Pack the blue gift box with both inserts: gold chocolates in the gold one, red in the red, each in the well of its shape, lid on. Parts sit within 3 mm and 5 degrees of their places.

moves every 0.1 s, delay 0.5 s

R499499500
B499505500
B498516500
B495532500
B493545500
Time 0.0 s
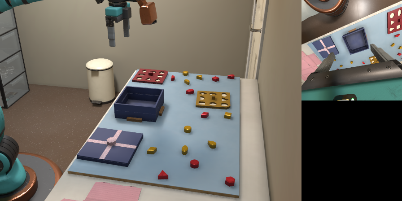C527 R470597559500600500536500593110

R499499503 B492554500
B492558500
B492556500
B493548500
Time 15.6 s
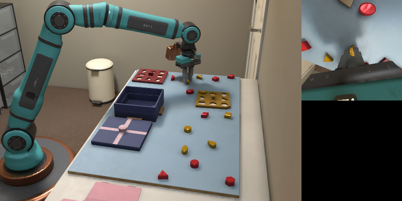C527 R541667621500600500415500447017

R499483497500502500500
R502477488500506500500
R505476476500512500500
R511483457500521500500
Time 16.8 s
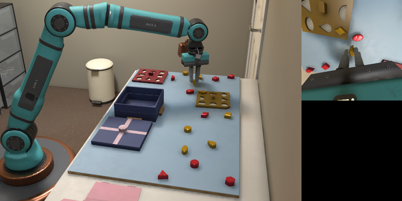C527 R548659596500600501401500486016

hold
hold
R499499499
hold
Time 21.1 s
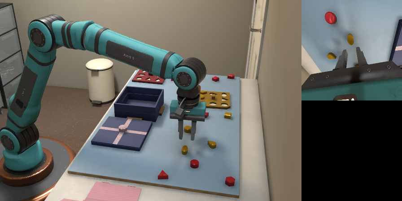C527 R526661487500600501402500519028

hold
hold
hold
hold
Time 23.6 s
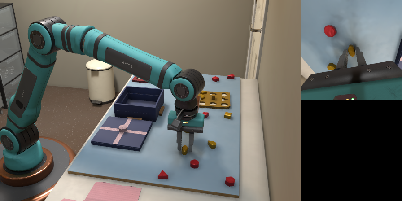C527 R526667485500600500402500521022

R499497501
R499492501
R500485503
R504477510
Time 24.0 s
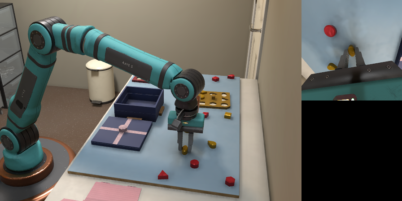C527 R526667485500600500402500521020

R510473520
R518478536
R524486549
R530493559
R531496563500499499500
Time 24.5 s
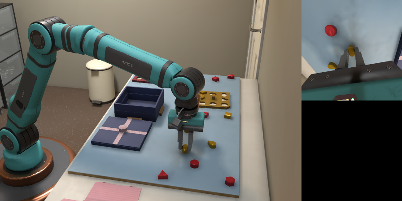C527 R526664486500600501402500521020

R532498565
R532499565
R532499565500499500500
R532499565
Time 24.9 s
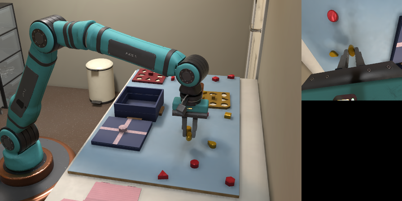C527 R532658497500600500402500521020

R532498565
R533498564
R533499564
R532499564500499499500
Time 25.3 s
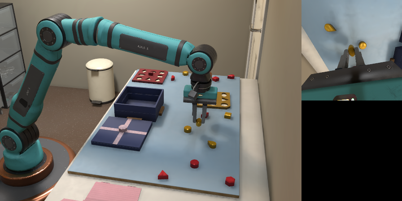C527 R543658519500600500402500520020

R532499565
R532499564
R532499564501499500500
R531501562501499500500
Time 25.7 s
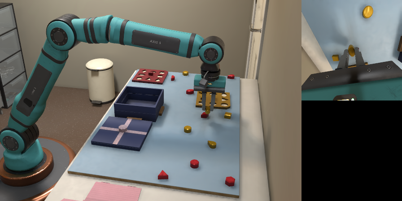C527 R554658541500600500402500520020

R528501558
R525501551
R517500536
R510500522
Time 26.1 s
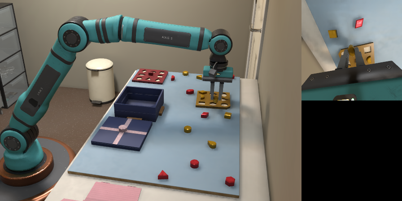C527 R567658565500600499402500519020

R504499510
hold
hold
hold
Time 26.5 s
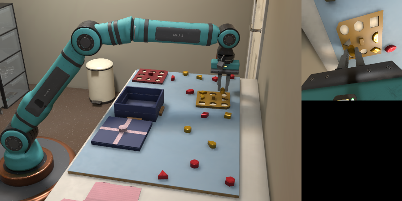C527 R575659582500600500402500518020

hold
hold
R499498498
R498498497
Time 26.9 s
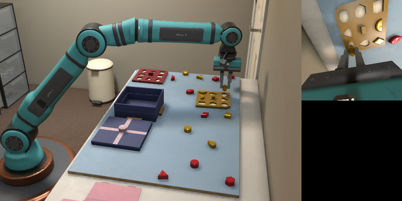C527 R577659586500600500402500518020

hold
hold
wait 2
R499507500
R499514500
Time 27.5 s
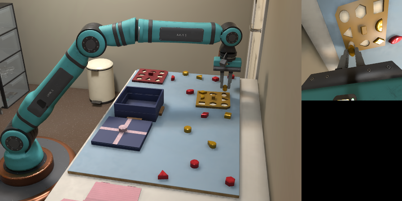C527 R577659585500600500402500518020

R499517500
R499514499
R499509499
R498507499
hold
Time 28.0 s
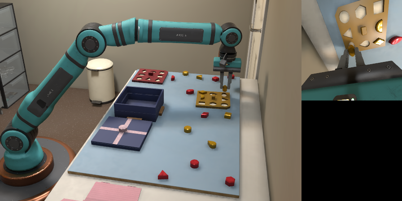C527 R577661585500600500402500518020

hold
hold
hold
R499498500500500500506
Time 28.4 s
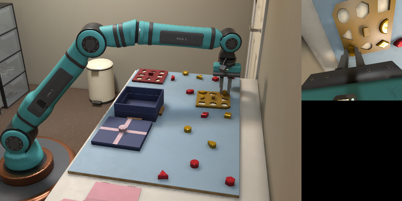C527 R577666585500600500402500518020

hold
hold
hold
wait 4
R499495499
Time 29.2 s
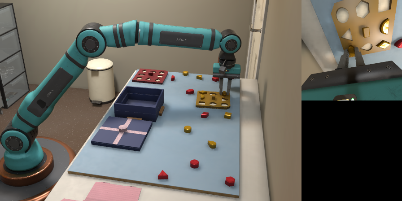C527 R577666585500600500402500518024

R499489499
R498484501
R497481504
R493484514500500500509
R488489526
R482494539
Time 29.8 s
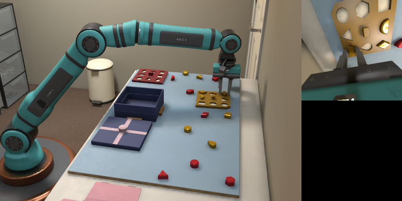C527 R577665585500600500402500518026

R477497550
R474498557500499500500
R473498560
R473498560
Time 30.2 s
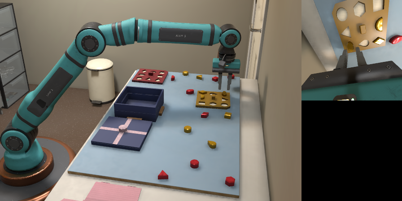C527 R575660591500600500402500518035

R473498560
R474500557
R476500552
R481502541
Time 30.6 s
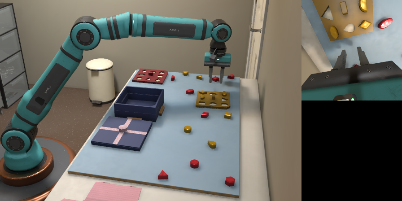C527 R568660607500600500402500517035

R487501528
R493501515
R496500506
hold
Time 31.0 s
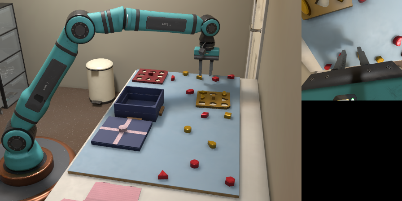C527 R559660629500600499401500517035

hold
hold
hold
R499503499
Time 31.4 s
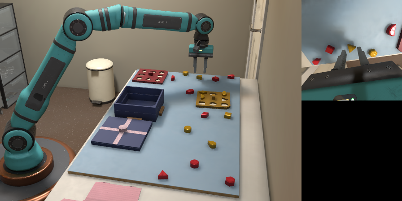C527 R556661634500600500401500517035

R499508499500499499500
R499512499
R499512499
R499509500500500500500
R499507500500500500497
hold
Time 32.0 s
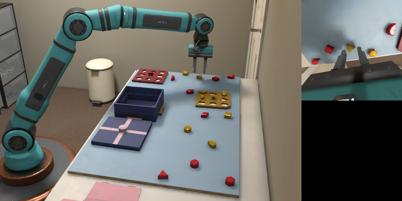C527 R556663634500600500401500517035

R499500499500500500497
hold
R499498499500500500497
hold
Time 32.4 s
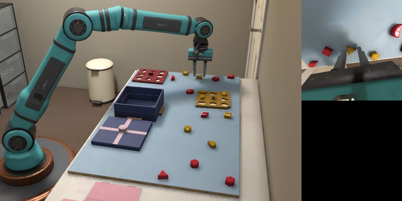C527 R556666634500600500401500516033

R499498500500500500497
hold
R499497500
R499493499
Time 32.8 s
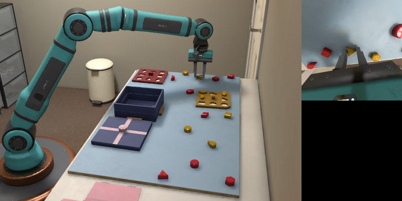C527 R556667634500600500401500516027

R499487497500499500500
R501480489500495500500
R505476478500490500500
R510477462500482500500
R514482448500475500500
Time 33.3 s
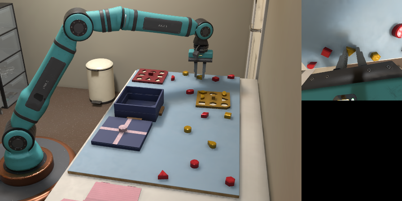C527 R556666634500600500401500516026

R517490438500470500500
R519494433500468500500
R519498431500467500500
R519499431500467500500
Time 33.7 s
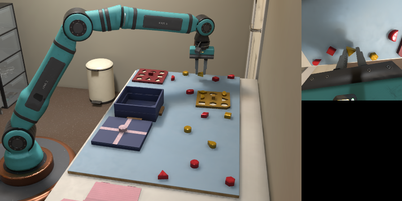C527 R558660628500600500400500506026

R519500431500467500500
R519500432500467500500
R517500437500469500500
R515502445499473500500
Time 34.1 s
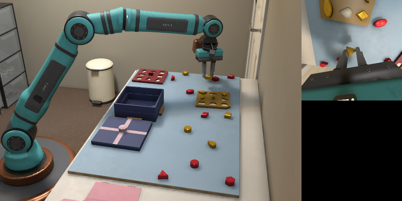C527 R565658604500600500406500466026

R510500460499481499500
R506500475499489499500
R502499488500495500500
R500499496500498500500
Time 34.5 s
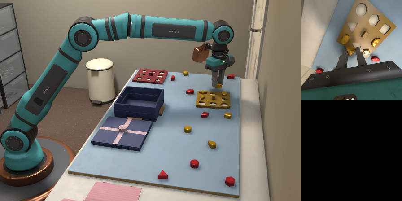C527 R571658584500600501423500437026

hold
hold
hold
R499506499
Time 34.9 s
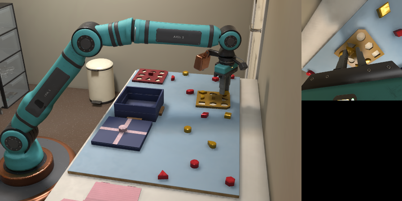C527 R574659574500600500435500424026

R499513500
R499517500
R499514500
R499509499
R499506499
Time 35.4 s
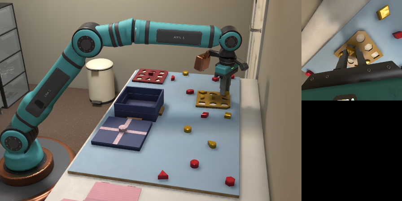C527 R574659573500600500436500424026

hold
R499501500
hold
hold
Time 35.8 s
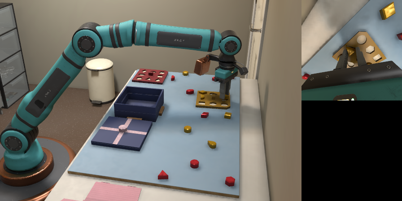C527 R575665573500600500435500424026

hold
R499498499500500500507
hold
hold
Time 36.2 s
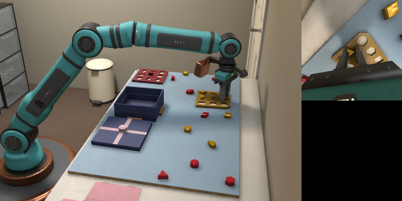C527 R575666573500600500435500424026

hold
R498494500
R498487499
R497479494
R494475485500501500500
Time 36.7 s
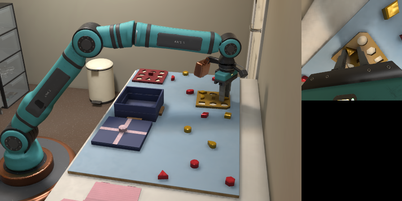C527 R575666573500600500435500424033

R490478471500503500500
R486485456500505500500
R482493445500506500500
R480498438500506500500
R479499435500506500500
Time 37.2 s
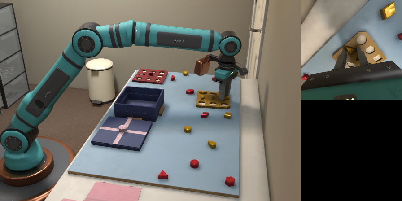C527 R574662572500600500435500424033

R478499433500506500500
R478498433500507500500
R479498433499507500500
R479498434499507500500
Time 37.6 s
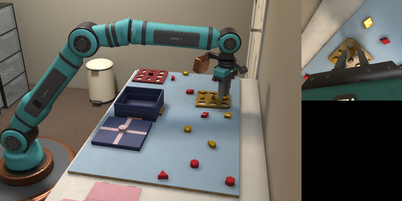C527 R569658555500600500431500428033

R479499434499506500500
R479500434500506500500
R479501434500506500500
R480504437500506500500
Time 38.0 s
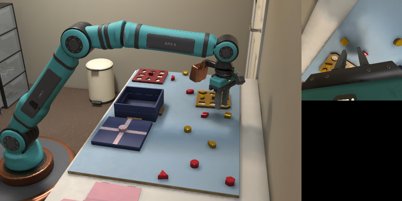C527 R562658533500600501426500433033

R481506443499506500500
R485506456499505500500
R490505471
R494503484
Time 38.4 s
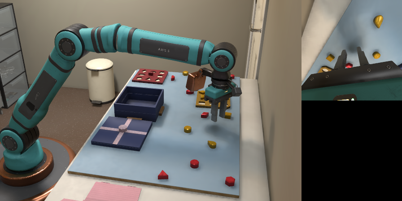C527 R557658513500600500422500438033

hold
hold
hold
hold
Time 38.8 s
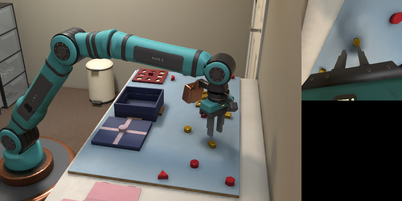C527 R551661494500600500417500444033

hold
hold
R500499502
hold
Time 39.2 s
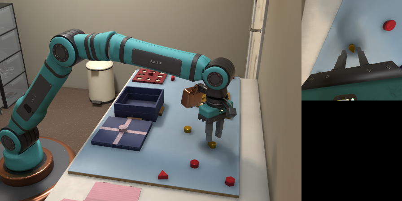C527 R550661492500600500417500444033

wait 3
R499498501500496500500
R499498500500492500500
R498498500500489500500
R498500500500488500500
R499504500
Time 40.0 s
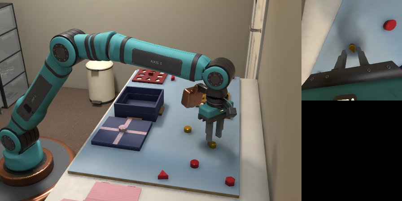C527 R550661492500600500417500444033

R499508500
R499512500
R499513500
R499510501
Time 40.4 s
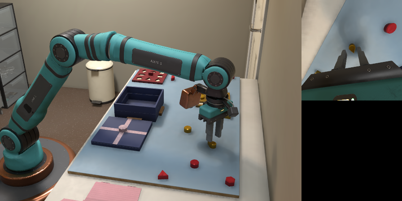C527 R550661492500600500424500435033

R499506501500499499497
hold
hold
R500499500500500500497
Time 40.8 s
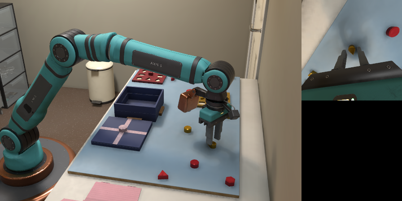C527 R550665492500600500426500433033

hold
R500499500500500500497
hold
R499498501500500500497
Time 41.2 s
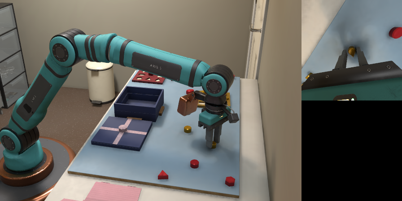C527 R550667492500600500427500432027

hold
hold
R499497501500500500497
R499491501500501500500
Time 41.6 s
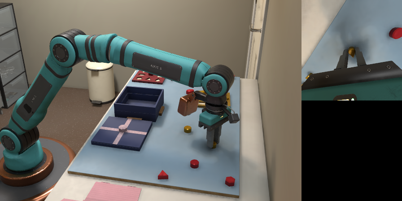C527 R550667492500600500427500432023

R500483503500502500500
R501476511500508500500
R502473522500516500500
R505478538500528500500
R507487552500538500500
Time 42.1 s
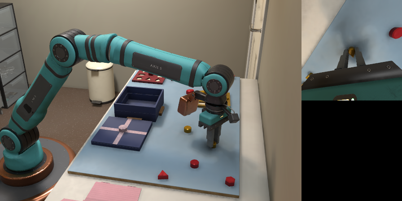C527 R550666492500600500426500432022

R509495562500545500500
R510498567500549500500
R510498569500551500500
R510498569500552500500
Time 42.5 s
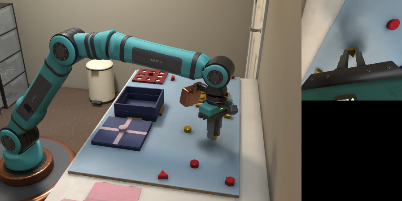C527 R551659498500600500417500445022

R510499569500551499500
R510499569500551499500
R509499569500551499500
R509498569501552499500
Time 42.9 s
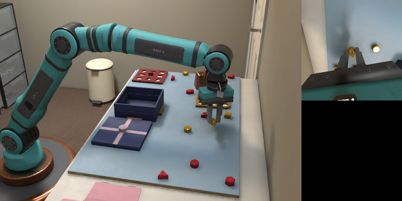C527 R554658520500600500400500497022

R509498569501552499500
R510498569501551499500
R510498568500551500500
R510499567500550500500
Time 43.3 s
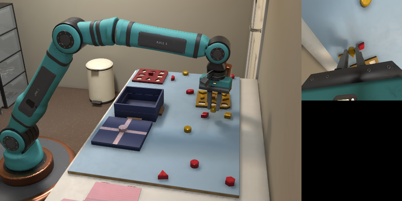C527 R558658543500600499416500554022

R508500562500547500500
R507500554500541499500
R505501538501530499500
R503502523501518499500
